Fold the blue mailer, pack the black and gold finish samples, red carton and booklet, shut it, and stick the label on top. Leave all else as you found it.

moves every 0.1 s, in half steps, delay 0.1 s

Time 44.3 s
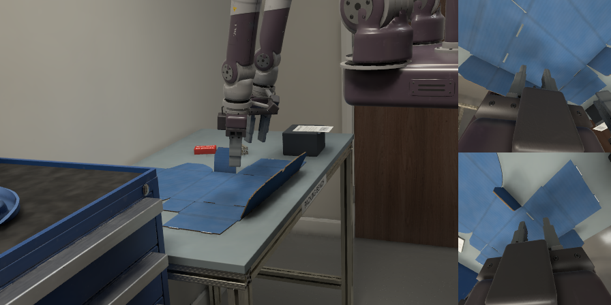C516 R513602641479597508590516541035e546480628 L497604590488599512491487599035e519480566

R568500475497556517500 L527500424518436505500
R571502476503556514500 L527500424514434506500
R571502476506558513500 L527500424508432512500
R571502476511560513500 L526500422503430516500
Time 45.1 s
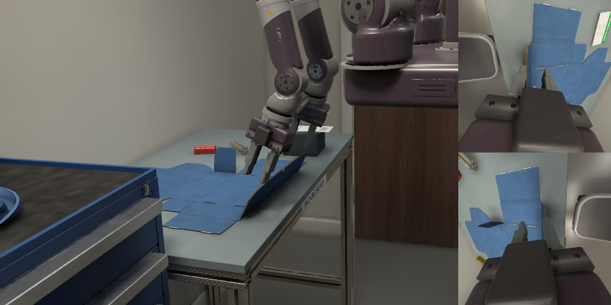C516 R542603631476590537586537466035e547483609 L508604558458591499419463546035e527483567

R510500497 L505500493495490504500
hold
L500500500
R502500499
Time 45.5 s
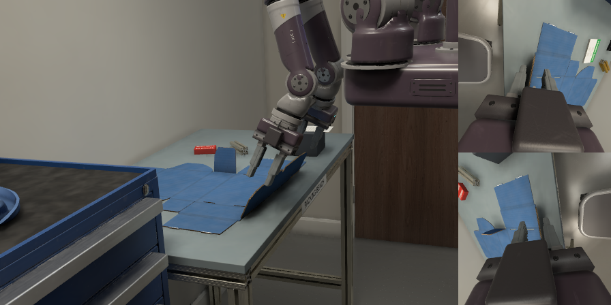C516 R544603630477589540583539461035e547484607 L509604556455589493417461540035e528484569

hold
L503500501
L504500503
L503500501
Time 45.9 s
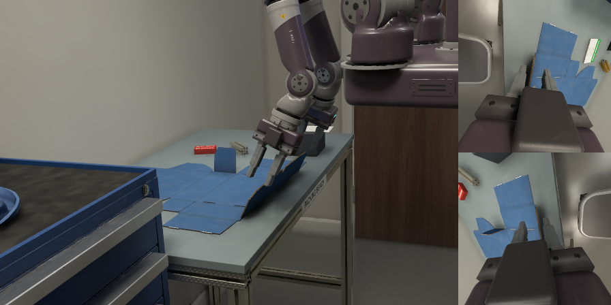C516 R544603630477589540583539461035e547484607 L509604556455589493417461540035e528484569

hold
hold
hold
R499524503500502500500 L488524495
R495550507 L474548488500502500500
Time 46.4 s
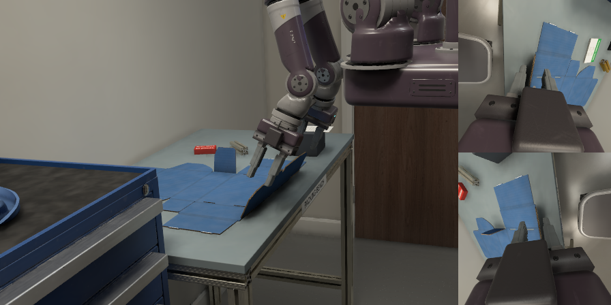C516 R544605630477589540583539461035e546486608 L508606556455589493417461540035e527486569

R491554513500502500500 L472552489
R490542516498502501465 L479542494501502502465
R496522511 L492524497
L501506497500500500500
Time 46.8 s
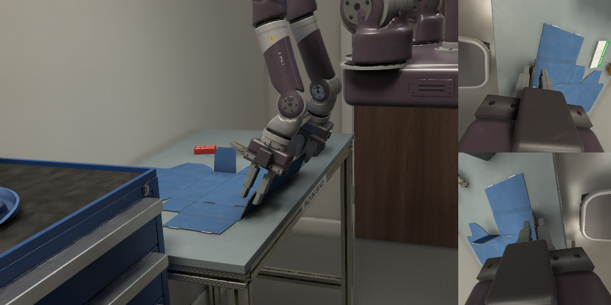C516 R542614634477589540582539459004e544495611 L503616554455589493418461541007e521496567

R504502498500498500500 L502498499
R504502498501496497500 L498496501500502500500
R496498502508482494500 L491494504493518504500
R487492504515462490500 L485490510486538507500
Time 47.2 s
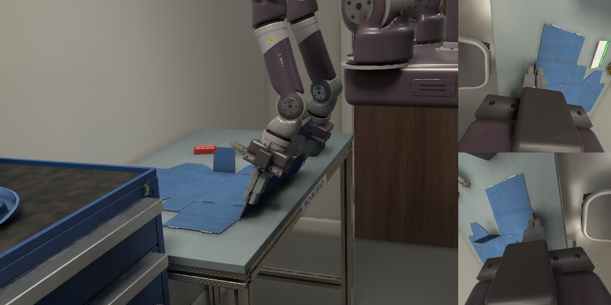C516 R541614634475588541584540465003e543495611 L502615555454588494420461546006e521496567

R473488504524436486500 L479484521477562511500
R460482500531414482500 L474478533469584515500
R453482490537404480500 L476478545466596517500
R450484480539400481500 L483482551464600518500
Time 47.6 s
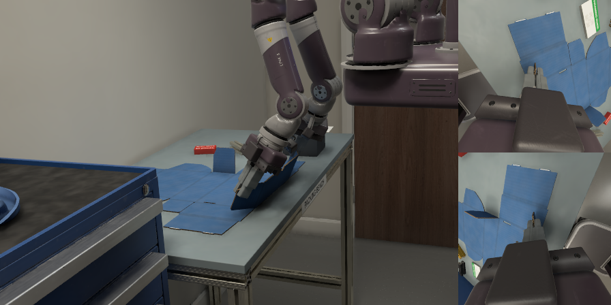C516 R533611634461583541592530525002e543495611 L497612561444583505464471589006e520495568

R454486469539396481500 L495486554463602520500
R456490461540398482500 L505490555463604520500
R466494454540398482500 L516496555462602519500
R474498448540398482500 L525500550462602519500e490504503
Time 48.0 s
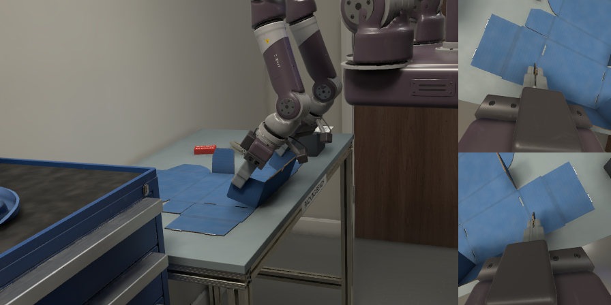C516 R524609627445579528547502588002e542496612 L497610573444579525540499592006e520496568

R484504445539398481500 L535504543463602516500
R495508445539400481500 L541508538463602516500
R506512448538406481500 L546510526466596517500
R513514454534414483500 L546512516468588516500
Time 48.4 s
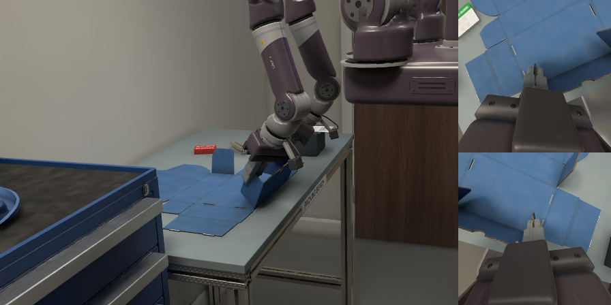C516 R523610615442581507473472592002e542496613 L505612581459582540589528535006e519496568

R516514465529430486500 L538510508475572512500
R514512478520452490500 L527506505482550509500
R502504495505492496500 L508500503496510500500
R491498509490528503500 L490494503510474493500
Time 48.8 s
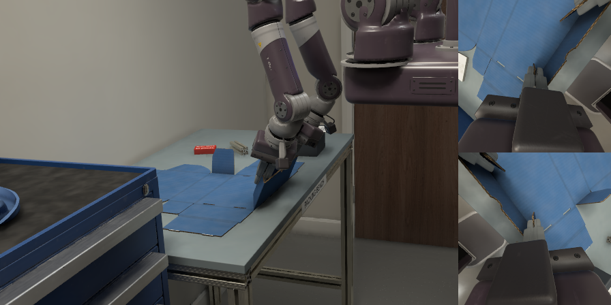C516 R525612611447585499442465573002e542495614 L510613581467585542593536500006e518496568

R482492527478562511500 L472488498523440489500
R481488543468588516500 L460484486531414485500
R489488550462598519500 L457484476534402483500
R499490552465598519500 L460488468536402482500
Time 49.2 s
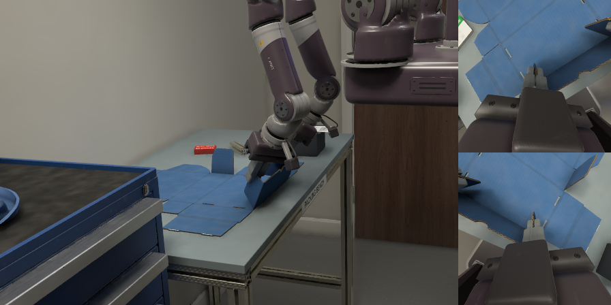C516 R522609618442581512494481598002e542495613 L502611579454581538581520555006e519496568

R506494548469590518500 L467492465533410486500
R513496540474576515523 L476496465528422489519
R516494528483552511500 L490494471520446490500
R517486512492530506522 L504484480511468495514
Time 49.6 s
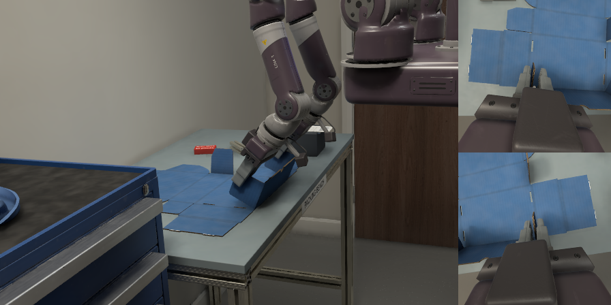C516 R524608626445579527547502588025e543495612 L497609573445579527541498591025e519496568

R531458491496514502500 L527458478
R545436478 L544438476
R536454482 L534454483
R513484494
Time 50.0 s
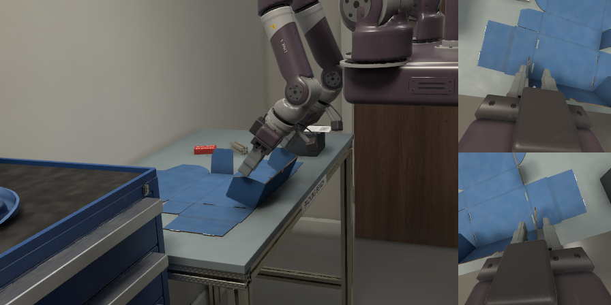C516 R531599624446579529552504585036e546487607 L504600569444579525536496593035e525487568

L498500501500498500500
hold
R499500498500498500535 L498498496499500498500
R490498489503482492500 L489498483495504489500
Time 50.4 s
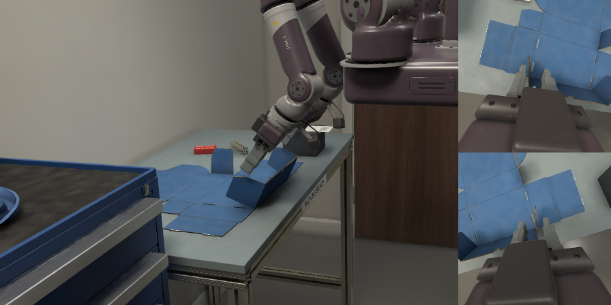C516 R531599624446579529552504585040e546486608 L503600569444580524535496594035e524487568

R479500479505464482500 L475498468487510478465
R466502472505450473500 L460500455481514467500
R458504469506440468500 L449498447478514460500
R457504468507436465500 L447498442473514460500
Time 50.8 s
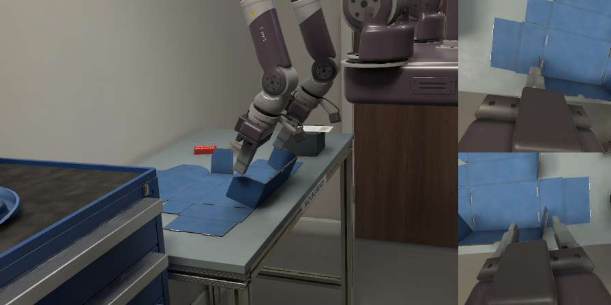C516 R524600619454587515519493598071e545480610 L495600560466592517543499590000e512477552

R460502468507436465500 L449498442474514461500
R463500469507436465500 L454504447479510466500
R464500471507436465500 L455514449484506472500
R464502471508436462500 L455526453489502478500
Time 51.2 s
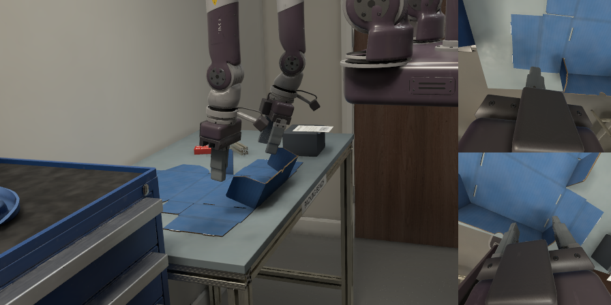C516 R515600612474597502468489594071e543477609 L484602548491600503550502586000e503476541

R463504474507436465510 L455538458494496483500
R464516477506438471500 L456550461497490490500
R468536480502438477500 L460560464498488496500
R470566488502438486500 L465562470498486501500
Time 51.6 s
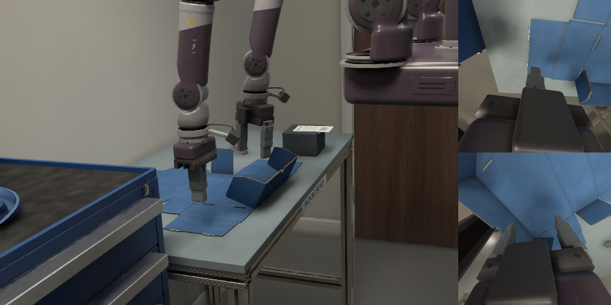C516 R506605607497600500426498567081e537484606 L474613539501600501545499589000e495488534

R475590494502442495500 L472560476499488503500
R486588498500460500500 L481550485499492503500
R493568499499478503500 L493538495
R498544501 L502526499
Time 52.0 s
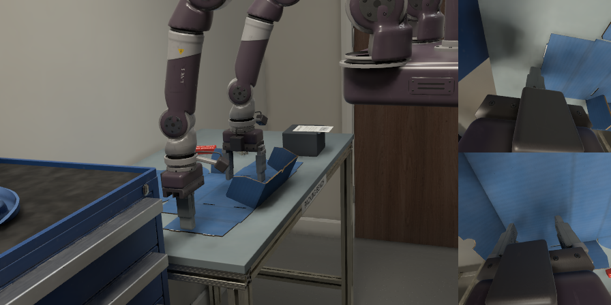C516 R501622606501600500408501540081e532502605 L469624535500600500540500592000e491499531

R504524503 L503518501
R504510503 L503508501
hold
hold
